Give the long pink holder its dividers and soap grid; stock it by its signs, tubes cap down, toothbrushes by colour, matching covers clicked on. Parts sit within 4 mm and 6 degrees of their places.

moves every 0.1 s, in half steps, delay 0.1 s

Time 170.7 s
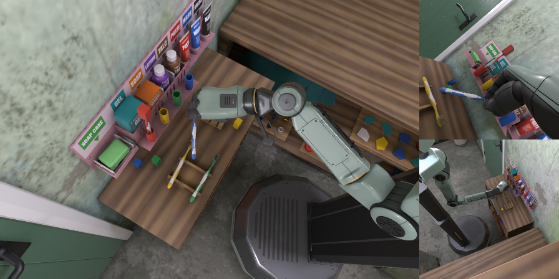C569 R501680335455585528411457486000t519546648i522567650m508554576r487552568e613652266

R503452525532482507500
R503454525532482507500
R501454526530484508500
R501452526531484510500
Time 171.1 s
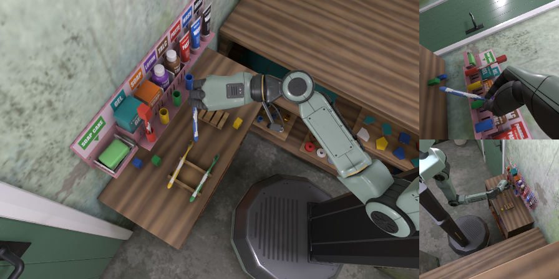C569 R501667342444572541418458461000t519546648i522567649m508554576r487552568e610653269

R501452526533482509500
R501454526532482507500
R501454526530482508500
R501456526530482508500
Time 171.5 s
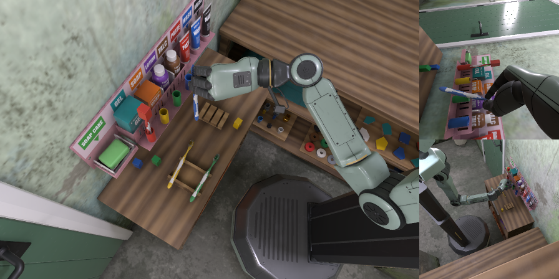C569 R501657348434558548426464443000t519546648i522567649m508554576r487552568e607653272

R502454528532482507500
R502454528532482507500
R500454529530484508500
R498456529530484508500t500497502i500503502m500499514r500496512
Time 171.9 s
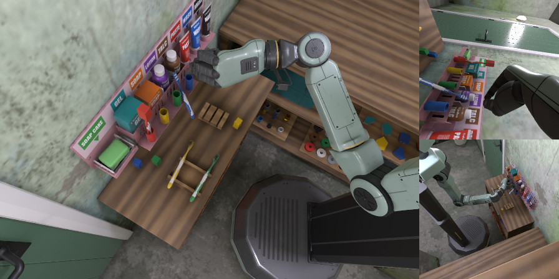C569 R501646354424541550438476426000t520549647i522564649m508554576r487552568e604652279

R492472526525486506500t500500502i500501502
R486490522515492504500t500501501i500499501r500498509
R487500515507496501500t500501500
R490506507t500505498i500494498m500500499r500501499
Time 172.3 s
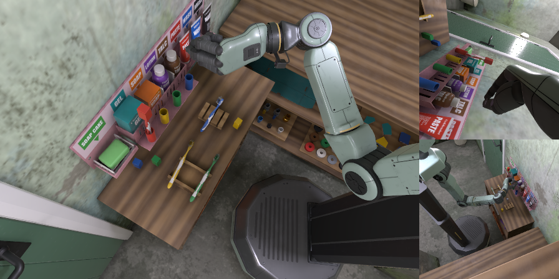C569 R499639359417528549446488416000t520548649i522566651m508553589r487548579e600651287

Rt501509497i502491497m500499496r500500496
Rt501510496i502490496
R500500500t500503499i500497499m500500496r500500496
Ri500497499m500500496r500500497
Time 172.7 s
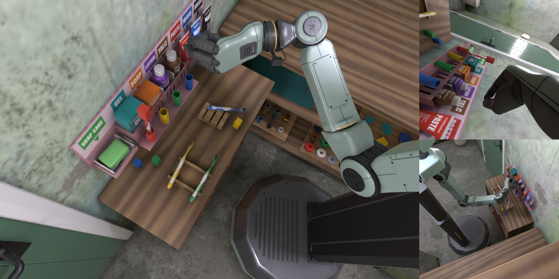C569 R498640360417528549447489416000t520549648i523563650m508552586r487548576e599651288

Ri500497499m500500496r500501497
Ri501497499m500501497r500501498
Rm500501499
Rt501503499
